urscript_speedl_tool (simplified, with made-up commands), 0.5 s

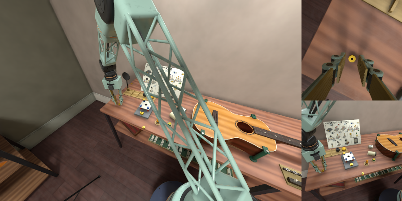R -290 612 665, 0 100 0, 100 0 -5, 35. Base. Head -5 42. Camera 653, 0 67 74, 100 0 0

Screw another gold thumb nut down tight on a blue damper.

speedl(in_tool([0.000, 0.002, 0.023, 0.00, 0.00, 0.00]), a=5)
rq_move(205)
set_base([0.000, 0.000, 0.000])
set_head([0.00, 0.00])
